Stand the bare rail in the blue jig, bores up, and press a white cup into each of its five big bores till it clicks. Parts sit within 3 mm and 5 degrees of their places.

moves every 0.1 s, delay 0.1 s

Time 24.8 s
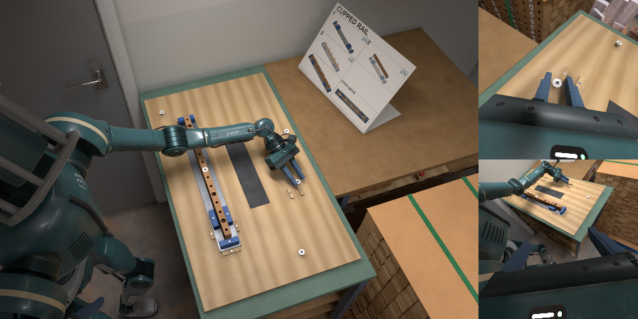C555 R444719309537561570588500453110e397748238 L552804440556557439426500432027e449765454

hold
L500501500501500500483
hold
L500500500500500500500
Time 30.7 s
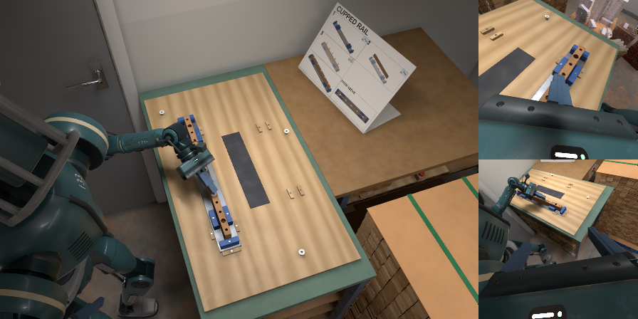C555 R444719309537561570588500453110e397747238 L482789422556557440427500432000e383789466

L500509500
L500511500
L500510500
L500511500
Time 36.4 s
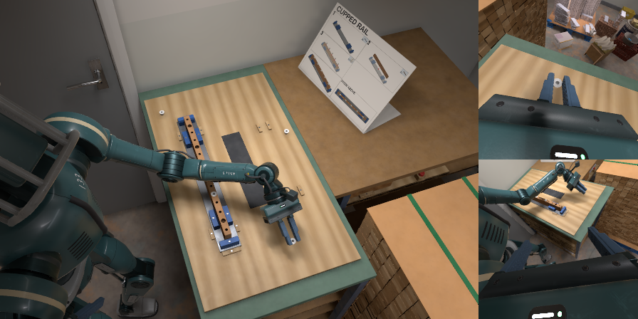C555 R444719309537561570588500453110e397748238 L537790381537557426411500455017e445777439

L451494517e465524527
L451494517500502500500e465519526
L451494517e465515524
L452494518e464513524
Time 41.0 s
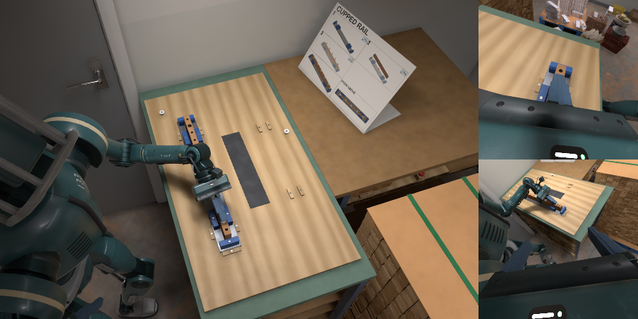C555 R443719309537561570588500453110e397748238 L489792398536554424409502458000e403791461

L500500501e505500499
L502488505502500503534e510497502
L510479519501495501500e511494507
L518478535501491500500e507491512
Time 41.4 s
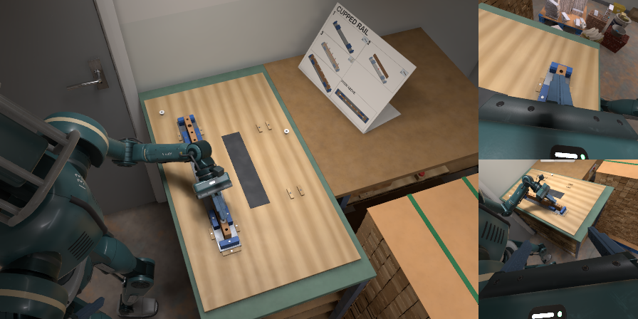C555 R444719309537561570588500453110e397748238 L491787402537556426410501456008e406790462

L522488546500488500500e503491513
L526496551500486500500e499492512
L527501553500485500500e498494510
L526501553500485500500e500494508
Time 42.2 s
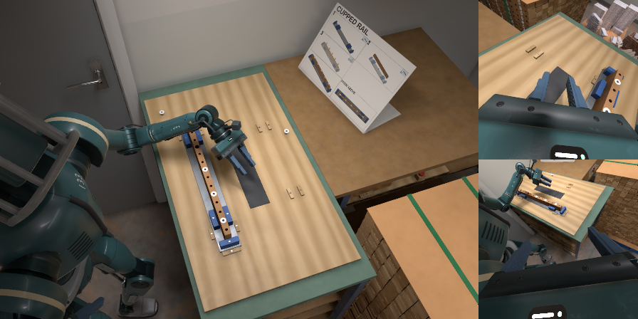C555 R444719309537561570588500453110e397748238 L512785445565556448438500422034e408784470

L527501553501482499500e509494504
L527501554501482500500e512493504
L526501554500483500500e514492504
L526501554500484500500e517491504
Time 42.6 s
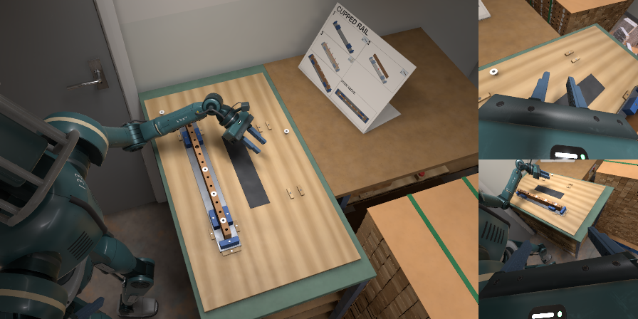C555 R444719309537561570588500453110e397747238 L522785465575556464456500410034e411782472

L526501554500484500500e519489503
L527502553500485499500e521487502
L527507548500486499500e523487500
L527513542501488500500
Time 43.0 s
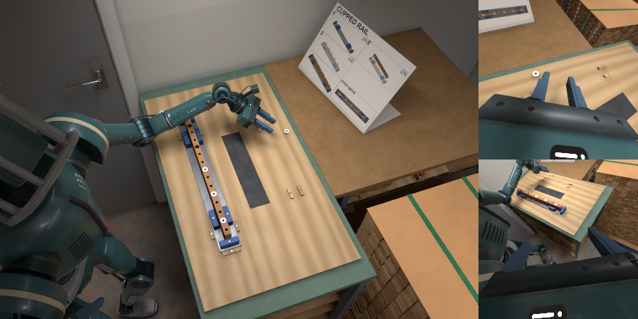C555 R444719309537561570588500453110e397747238 L533786488581555480477500403034e419777473

L522518526501492500500
L515518511501495500500
L508513501
hold
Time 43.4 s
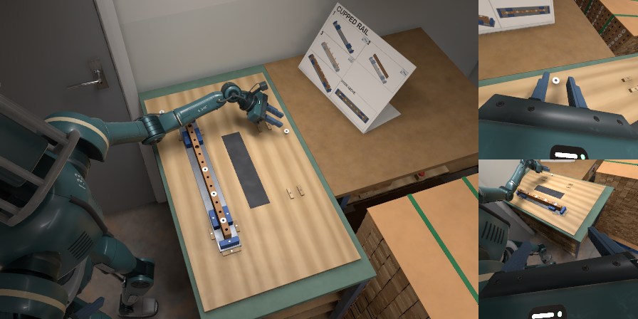C555 R444719309537561570588500453110e397748238 L541793498583555489487500401034e427773472

hold
hold
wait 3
L505508499
L511517497
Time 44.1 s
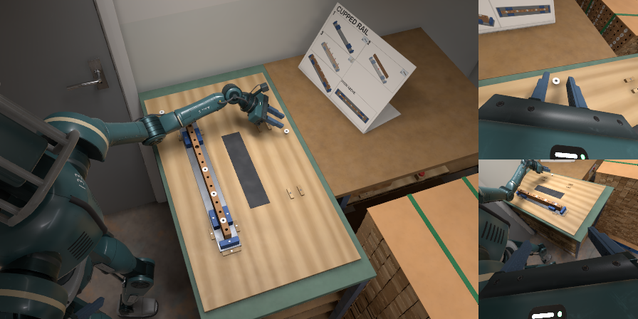C555 R444719309537561570588500453110e397748238 L541793498583555490487500401034e428773472

L514522496
L512521497500500500493
L508517499
L504512499
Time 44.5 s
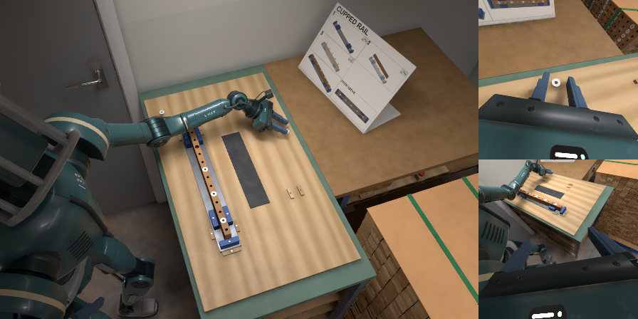C555 R444719309537561570588500453110e397748238 L546802497583555489487500401027e434771468

L502506499
hold
hold
L500500500500500501483
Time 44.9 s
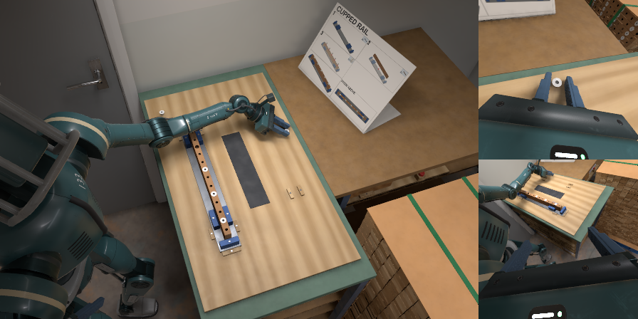C555 R444719309537561570588500453110e397748238 L547804496583555489487501401027e435771468

hold
hold
hold
hold
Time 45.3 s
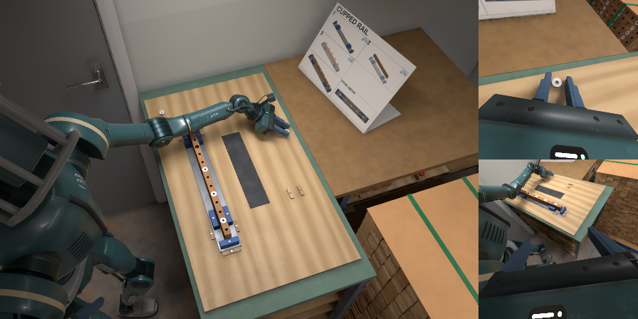C555 R444719309537561570588500453110e397748238 L547804496582556489487500401027e435771468

hold
hold
hold
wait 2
L500490500
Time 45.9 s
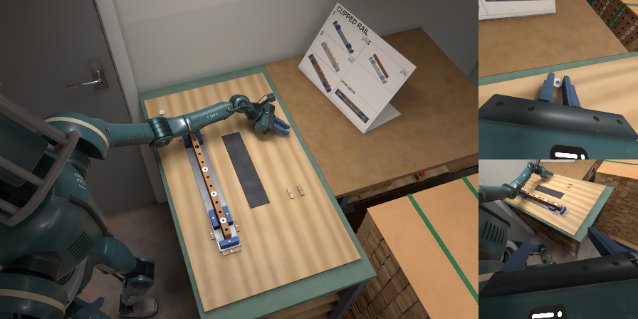C555 R444719309537561570588500453110e397748238 L547804496582556489487500401017e435771468

L498479500
L490470498500501500500e488505506
L480469494
L467476490500502500500
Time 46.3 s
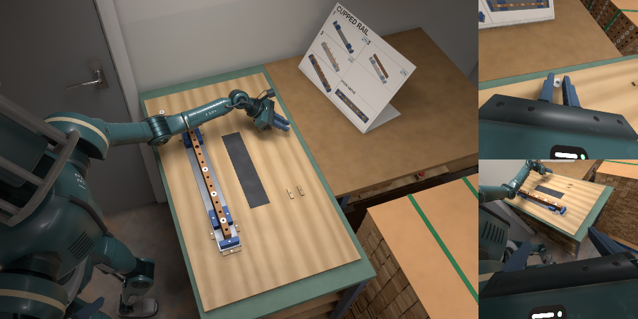C555 R444719309537561570588500453110e397748238 L544795496582556489487500401017e430773470

L457487486500503500500
L452493484499504499500e452520507
L451494484499504499500e454517504
L451496483500504500500e454514502
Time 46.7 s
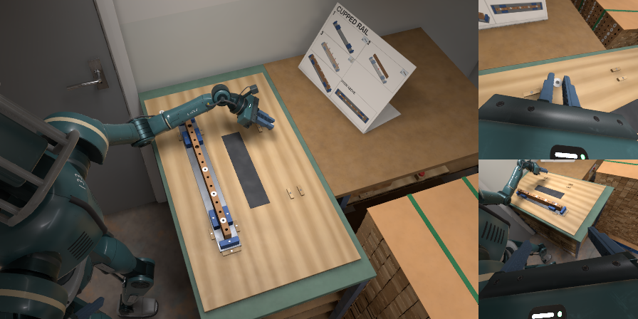C555 R444719309537561570588500453110e397747238 L526789490582555486483500401017e410781474

L451496483500504500500e455510501
L451495484499504500500e456508499
L451495485499504500500e457507496
L451495484500504500500e457506493
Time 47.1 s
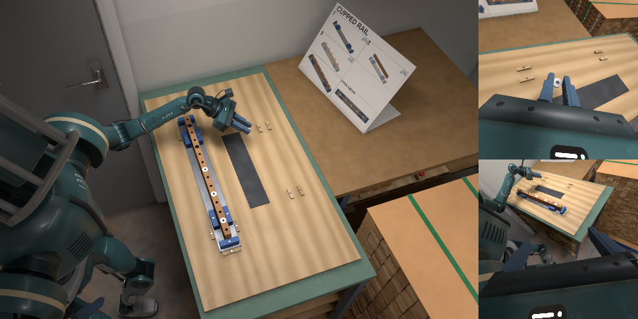C555 R444719309537561570588500453110e397748238 L508787484582555483479501402017e396784473

L451495484500504500500e457504490
L451496484500504501500e458503488
L452496484499504500500
L454497485499503500500
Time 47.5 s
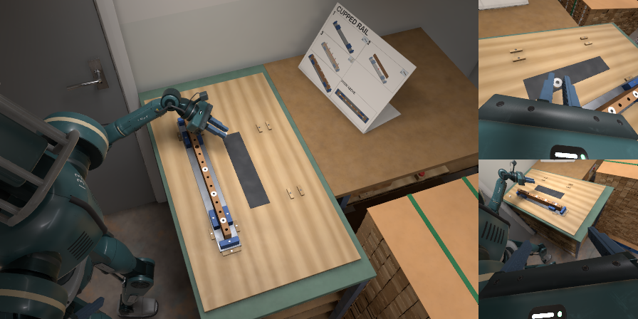C555 R444719309537561570588500453110e397748238 L487785477581555479474501403017e378786469

L457499486500502500500
L468504490500502500500
L481508495
L492507498
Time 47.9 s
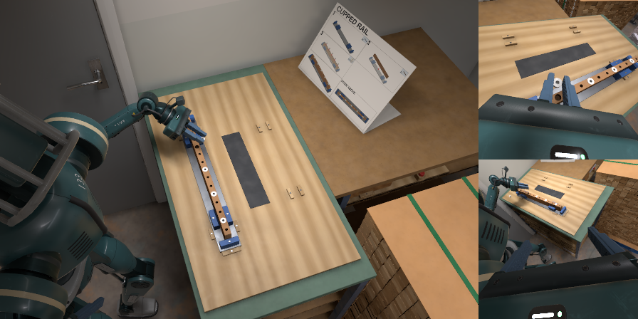C555 R444719309537561570588500453110e397747238 L470785471580555476471501404017e362786461

hold
hold
hold
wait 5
L496504499
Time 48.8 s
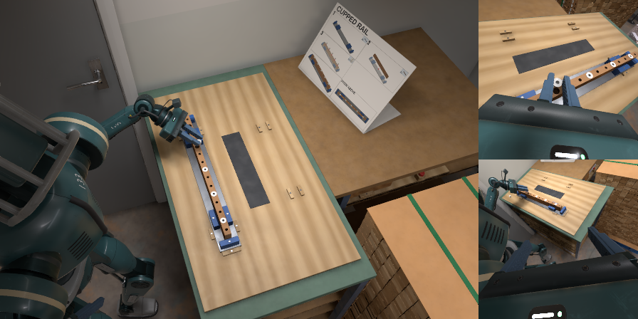C555 R444719309537561570588500453110e397748238 L468786470580555476471500404017e360786459

L493508499
L494508499
L498507500
L500507500
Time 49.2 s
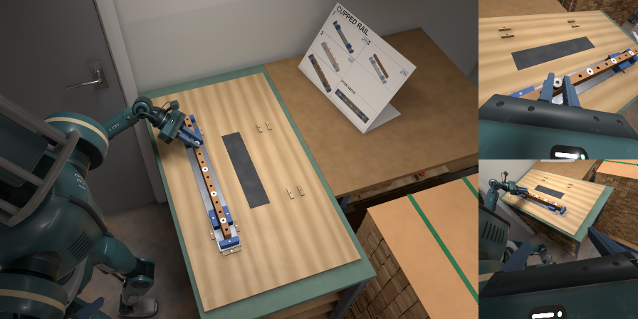C555 R444719309537561570588500453110e397748238 L466789470580555476471500404017e358786457

L500507500
L500506500
L500504500500500500510
L500502500500500500508
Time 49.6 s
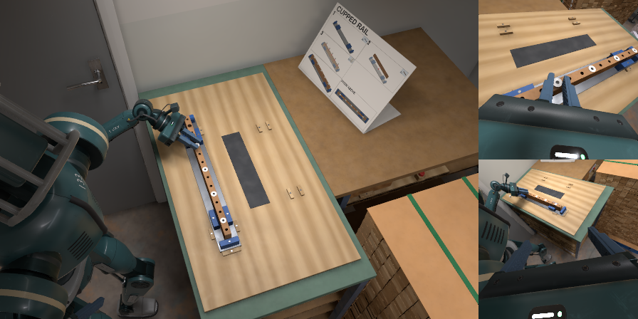C555 R444719309537561570588500453110e397748238 L466791470580555476471500404017e357786455

hold
hold
L500499500
L500495500
L499491500
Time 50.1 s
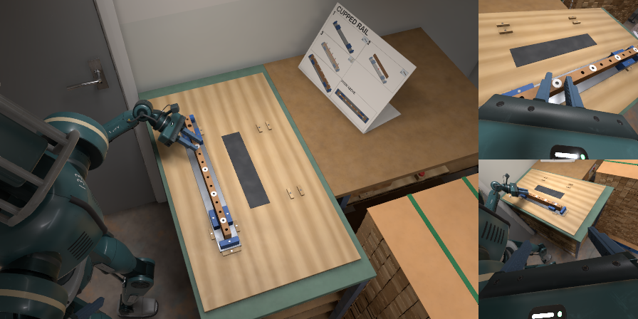C555 R444719309537561570588500453110e397748238 L466792470580555476471500404025e357786456

L499493500
hold
hold
L500500501500500500475
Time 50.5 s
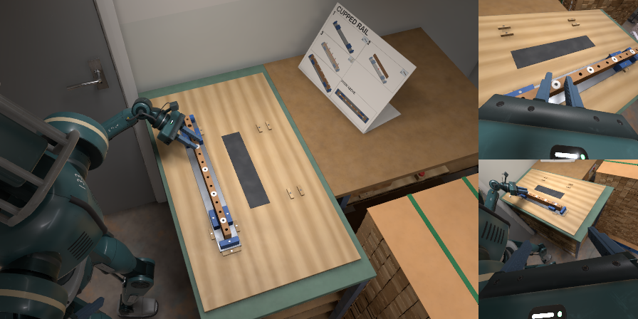C555 R444719309537561570588500453110e397748238 L466789470580555476471500404025e357786456

hold
L500500500
hold
hold
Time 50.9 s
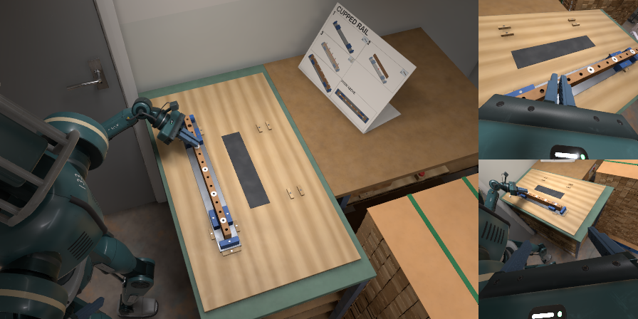C555 R444719309537561570588500453110e397748238 L466789470580555476471500404001e357786456

hold
L500501500
L500504500
L500508500
L500511500
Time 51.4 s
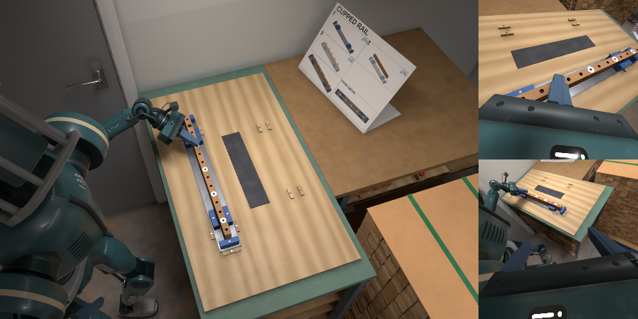C555 R444719309537561570588500453110e397748238 L466790470580555476471500404000e357786456

L500511500
L499511500
L499513501
hold
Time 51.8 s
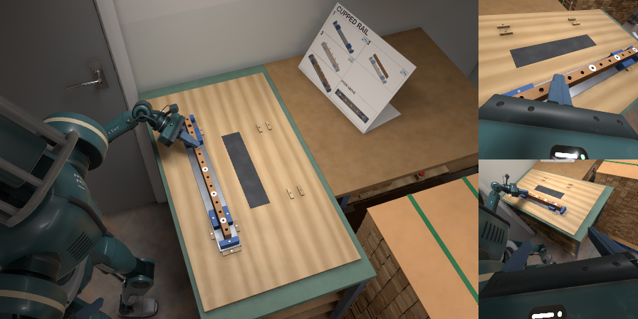C555 R443719309537561570588500453110e397748238 L466792470581553476471501404000e357786454

hold
hold
L499501501
L497490503500499504534
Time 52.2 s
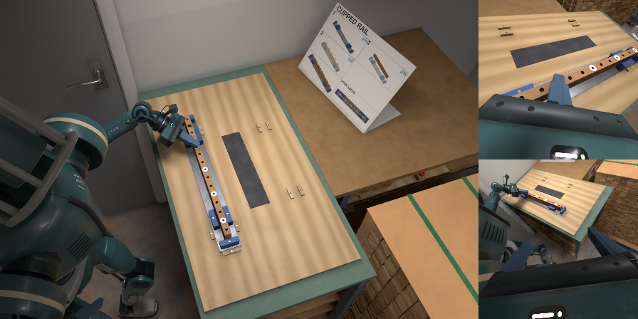C555 R443719309537561570588500453110e397748238 L466792470582552476471501404000e357787454

L489481513500495503500
L477478525500490502500
L468486533500486502500e482493489
L464496538500484503500e480495483
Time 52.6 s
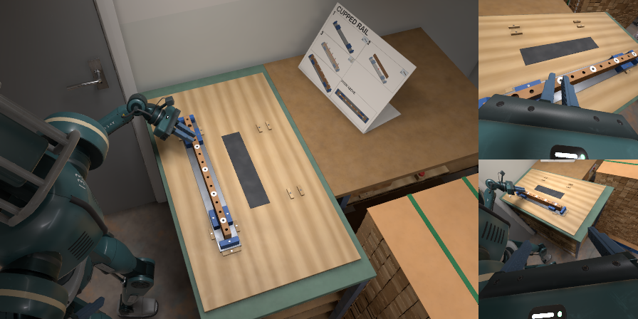C555 R444719309537561570588500453110e397747238 L459785477581556484480500402023e352784454

L463502539500483503500
L464502538500482502500
L465501538500482502500
L464502539500482503500
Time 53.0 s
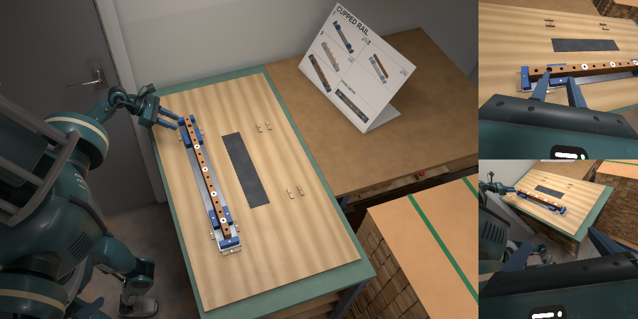C555 R444719309537561570588500453110e397748238 L445785491581559501502499400034e346782448

L464502539500482503500
L464503539500482502500
L467508539501484502500
L474514536501486502500
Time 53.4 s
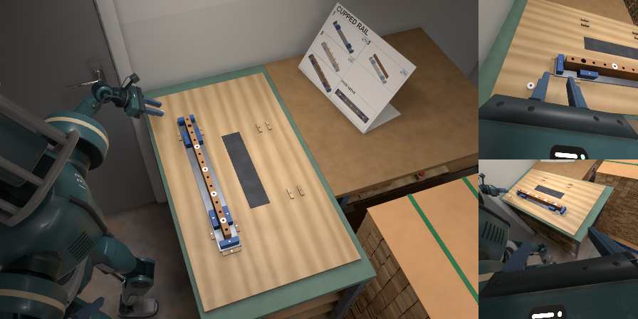C555 R444719309537561570588500453110e397747238 L430786507576561522528499404034e341780444

L488518525500491502500
L499518512500495501500
L503511504
hold
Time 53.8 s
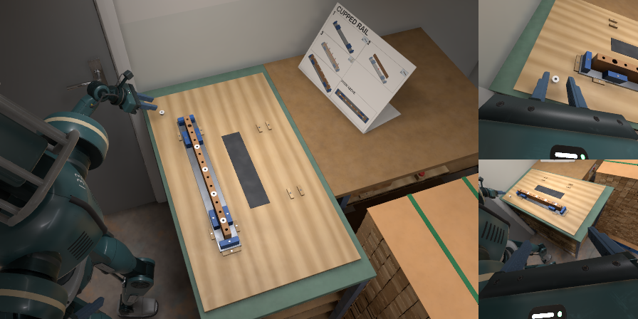C555 R444719309537561570588500453110e397748238 L423792518571563532542500409034e342781443

hold
hold
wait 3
L506508502
L511517504
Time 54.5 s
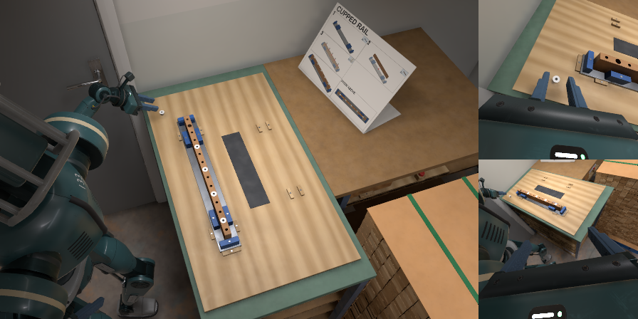C555 R444719309537561570588500453110e397748238 L423794518570563533542501409034e343781442

L513522505
L511522505500500500493
L508517504
L505512502
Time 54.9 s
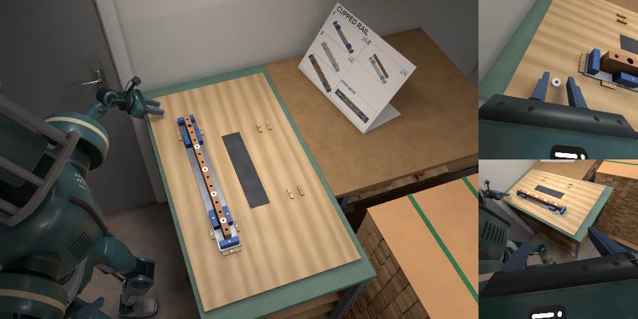C555 R444719309537561570588500453110e397748238 L428802520570563533542501409033e346784443

hold
hold
hold
L500501500500500500483
hold
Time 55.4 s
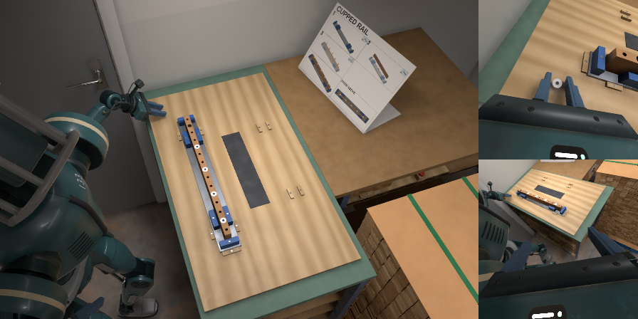C555 R444719309537561570588500453110e397748238 L429805521570563533542501409027e348785443

L500500500
hold
hold
hold
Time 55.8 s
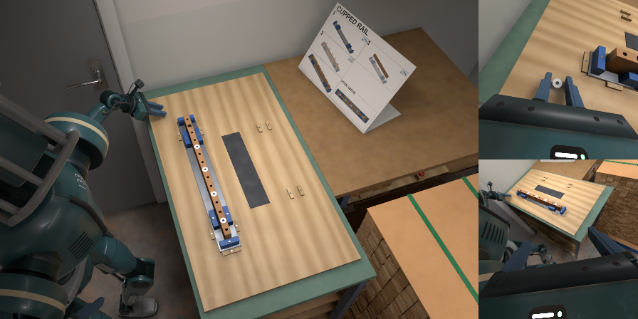C555 R444719309537561570588500453110e397748238 L429805521570563533542501409022e348785443

hold
hold
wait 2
L500490500
L501479499500501500500
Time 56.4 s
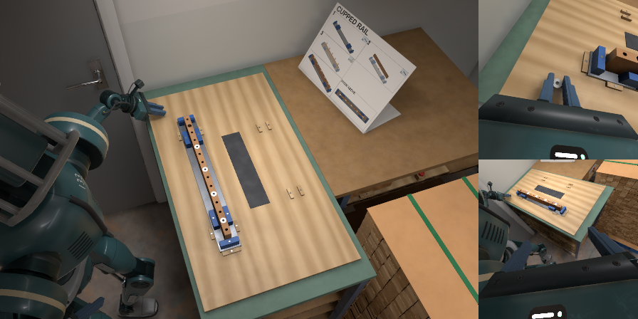C555 R444719309537561570588500453110e397748238 L429803521570563533542501409017e347785444

L508470493500504500500e500496512
L517466486500507500500
L528472477500509500500
L536482471499511500500
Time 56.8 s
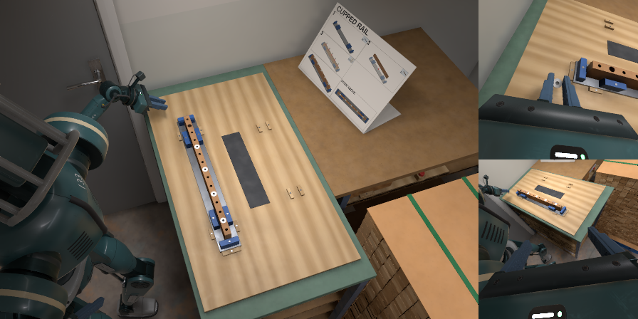C555 R444719309537561570588500453110e397748238 L436791515573563527534501406017e348783450

L540488467499512500500
L541489466500513500500
L539491468500511500500
L535493471500509499500
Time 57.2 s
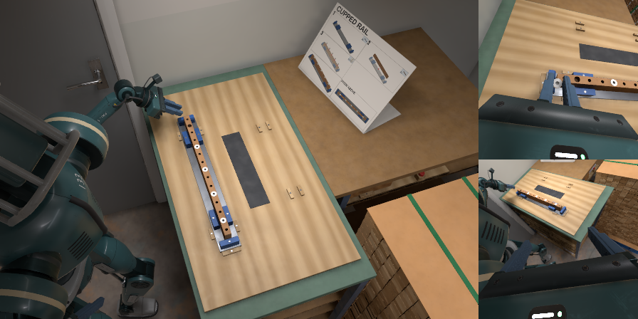C555 R444719309537561570588500453110e397748238 L453786502576563514518500402017e354783458

L525499478500506499500
L515505487500503500500
L507505494
hold
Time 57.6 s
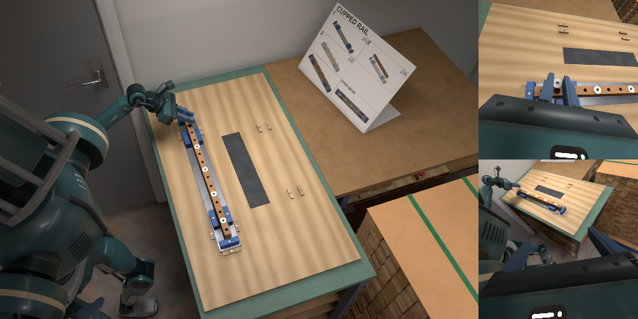C555 R444719309537561570588500453110e397748238 L461787496577563510512500401017e358784460

hold
hold
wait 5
L495504498
L491507497
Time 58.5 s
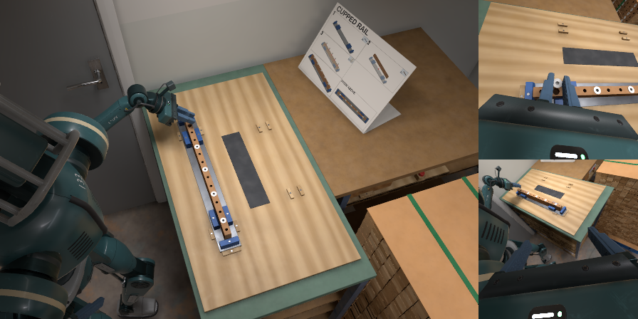C555 R444719309537561570588500453110e397748238 L461787495577563510512500401017e358784460

L493508497
L498507499500501500500
L500507500
L500507500
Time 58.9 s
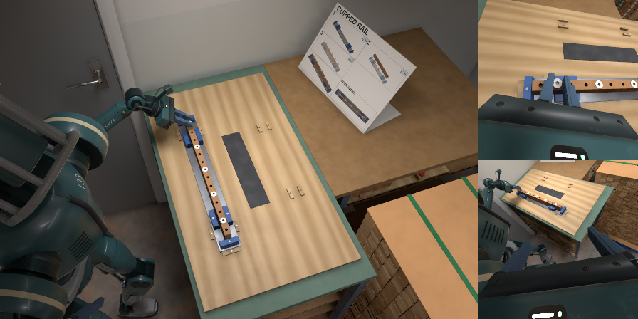C555 R444719309537561570588500453110e397748238 L459790495577563509511500401017e356785456

L500506500
L500504500500500500510
L500502500500500500508
hold
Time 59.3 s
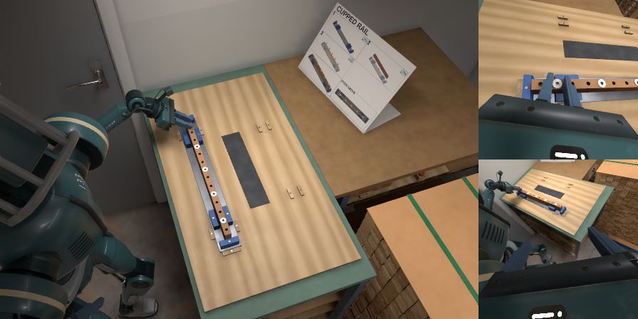C555 R444719309537561570588500453110e397748238 L459792494577563509511500401024e355785455

hold
L500499500
L499495500
L498492500
L499494500
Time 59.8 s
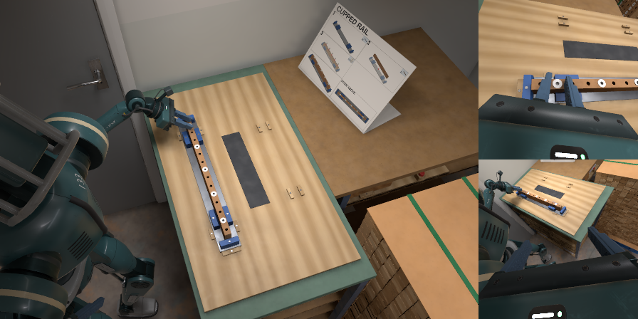C555 R444719309537561570588500453110e397748238 L458791494577563509511500401025e355785456

hold
hold
L500500500500500500475
hold
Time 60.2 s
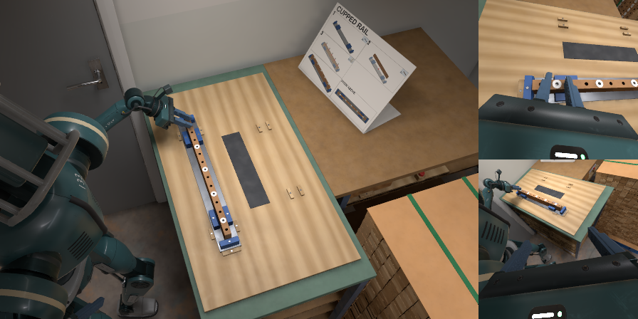C555 R444719309537561570588500453110e397748238 L458790494577563509511500401025e355785456

hold
hold
hold
hold
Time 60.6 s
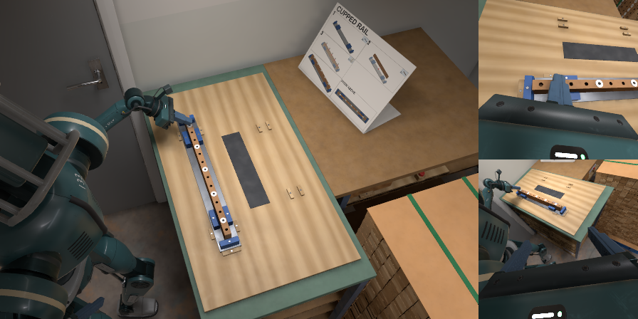C555 R444719309537561570588500453110e397748238 L458790494577563509511500401000e355785456

hold
L500504500
L500508500
L500510500
L500510500
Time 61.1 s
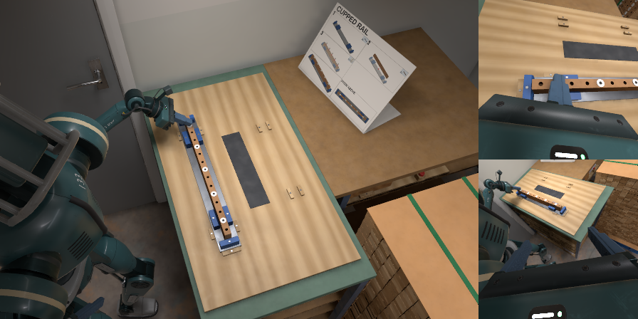C555 R444719309537561570588500453110e397748238 L458792494577563509511500401000e355785455

L499512500
L499514500
L499514501
hold
